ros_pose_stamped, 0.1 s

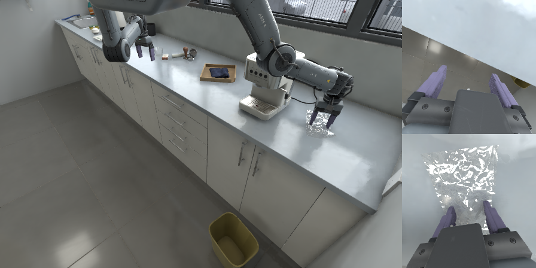R 399 -618 863, 0 0 -100, 17 -99 0, 61. L 364 418 985, 0 0 -100, 0 -100 0, 94. Base. Camera -508 -532 1446, 63 40 -67, 53 -85 -1
right_pose: {position: {x: 0.3989, y: -0.6184, z: 0.8629}, orientation: {x: 0.996, y: 0.086, z: 0.001, w: 0.000}}
right_gripper: {position: 0.0610}
left_pose: {position: {x: 0.3638, y: 0.4178, z: 0.9851}, orientation: {x: 1.000, y: 0.000, z: 0.000, w: 0.000}}
left_gripper: {position: 0.0940}
base: {forward: 0.0000, left: 0.0000, turn_left: 0.000}

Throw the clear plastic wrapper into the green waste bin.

right_pose: {position: {x: 0.3972, y: -0.6157, z: 0.8589}, orientation: {x: 0.996, y: 0.087, z: 0.002, w: 0.004}}
right_gripper: {position: 0.0510}
left_pose: {position: {x: 0.3635, y: 0.4183, z: 0.9855}, orientation: {x: 1.000, y: 0.000, z: 0.000, w: 0.000}}
base: {forward: 0.0000, left: 0.0001, turn_left: 0.000}
